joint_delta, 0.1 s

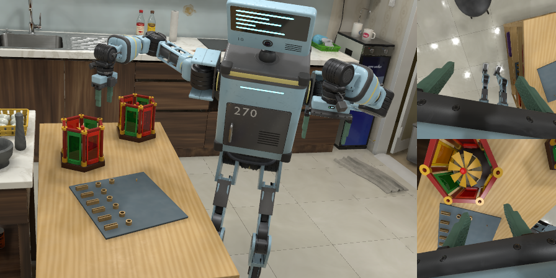R joints 96 133 -77 113 -81 90 -90, 122 -645 291, 0 -1 -100, -94 33 0, 60. L joints 125 29 -76 71 -83 115 -134, 549 212 459, 0 0 -100, 0 -100 0, 110. Torso joints 464. Base. Camera 1977 6 1025, -91 -9 -41, -15 98 11

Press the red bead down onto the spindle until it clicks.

R502518509539511507523500 B500500500
